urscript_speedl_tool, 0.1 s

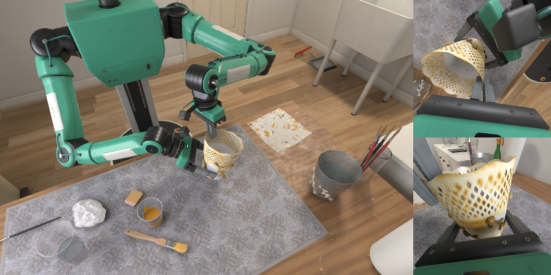R 6 652 468, 89 44 -13, -5 -18 -98, 100. L 5 571 530, 13 99 -6, -62 13 77, 5. Camera 742, -2 74 67, 100 3 0

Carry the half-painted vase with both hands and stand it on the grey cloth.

speedl(in_tool([-0.015, -0.104, 0.054, 0.09, 0.47, 0.42]), a=5) # right
rq_move(45) # right
speedl(in_tool([-0.043, 0.047, 0.034, 0.01, -0.64, 0.11]), a=5) # left
rq_move(255) # left
